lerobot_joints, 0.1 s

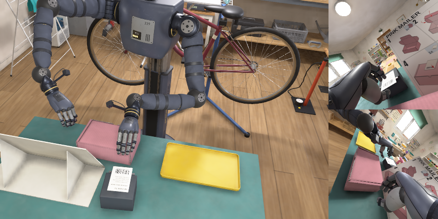R joints 106 21 -146 74 13 32 84, 613 -86 131, 4 13 -99, 26 95 14, 22, tips 15 28 124, 21 65 125, 4 65 125, -12 66 122, -27 68 109. L joints 29 25 -45 99 -29 -69 73, 651 190 120, 57 16 -81, -75 -30 -59, 31, tips 15 -24 124, 21 -69 125, 4 -70 125, -12 -71 122, -27 -73 109. Torso joints 786. Base. Camera 1345 619 969, -74 -28 -62, -41 91 7
{"right_j1.pos": 106.3, "right_j2.pos": 20.7, "right_j3.pos": -146.2, "right_j4.pos": 73.9, "right_j5.pos": 12.9, "right_j6.pos": 31.6, "right_j7.pos": 84.0, "right_grip.pos": 23, "right_thumb_x.pos": 14.8, "right_thumb_y.pos": 28.5, "right_thumb_z.pos": 124.2, "right_index_x.pos": 21.3, "right_index_y.pos": 64.9, "right_index_z.pos": 125.0, "right_middle_x.pos": 3.9, "right_middle_y.pos": 65.4, "right_middle_z.pos": 125.1, "right_ring_x.pos": -12.4, "right_ring_y.pos": 65.7, "right_ring_z.pos": 121.8, "right_little_x.pos": -27.4, "right_little_y.pos": 67.6, "right_little_z.pos": 109.0, "left_j1.pos": 29.3, "left_j2.pos": 24.9, "left_j3.pos": -44.8, "left_j4.pos": 98.6, "left_j5.pos": -28.6, "left_j6.pos": -69.2, "left_j7.pos": 73.3, "left_grip.pos": 32, "left_thumb_x.pos": 15.1, "left_thumb_y.pos": -24.0, "left_thumb_z.pos": 123.9, "left_index_x.pos": 21.2, "left_index_y.pos": -69.1, "left_index_z.pos": 125.0, "left_middle_x.pos": 3.9, "left_middle_y.pos": -70.1, "left_middle_z.pos": 125.2, "left_ring_x.pos": -12.4, "left_ring_y.pos": -71.4, "left_ring_z.pos": 122.0, "left_little_x.pos": -27.3, "left_little_y.pos": -73.3, "left_little_z.pos": 109.2, "t1.pos": 786.4, "forward.pos": 0.0, "left.pos": 0.0, "turn_left.pos": 0.0}

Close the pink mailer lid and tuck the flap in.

{"right_j1.pos": 106.3, "right_j2.pos": 20.7, "right_j3.pos": -146.2, "right_j4.pos": 74.1, "right_j5.pos": 13.0, "right_j6.pos": 31.4, "right_j7.pos": 83.9, "right_grip.pos": 23, "right_thumb_x.pos": 14.9, "right_thumb_y.pos": 28.4, "right_thumb_z.pos": 124.2, "right_index_x.pos": 21.2, "right_index_y.pos": 64.9, "right_index_z.pos": 125.0, "right_middle_x.pos": 3.9, "right_middle_y.pos": 65.4, "right_middle_z.pos": 125.1, "right_ring_x.pos": -12.4, "right_ring_y.pos": 65.8, "right_ring_z.pos": 121.8, "right_little_x.pos": -27.4, "right_little_y.pos": 67.7, "right_little_z.pos": 109.0, "left_j1.pos": 29.1, "left_j2.pos": 25.0, "left_j3.pos": -45.7, "left_j4.pos": 96.3, "left_j5.pos": -33.7, "left_j6.pos": -68.9, "left_j7.pos": 74.5, "left_grip.pos": 33, "left_thumb_x.pos": 15.0, "left_thumb_y.pos": -23.9, "left_thumb_z.pos": 123.7, "left_index_x.pos": 21.2, "left_index_y.pos": -70.5, "left_index_z.pos": 124.9, "left_middle_x.pos": 3.9, "left_middle_y.pos": -70.8, "left_middle_z.pos": 125.0, "left_ring_x.pos": -12.5, "left_ring_y.pos": -71.4, "left_ring_z.pos": 122.1, "left_little_x.pos": -27.4, "left_little_y.pos": -73.1, "left_little_z.pos": 109.2, "t1.pos": 786.5, "forward.pos": 0.1, "left.pos": 0.0, "turn_left.pos": 0.0}
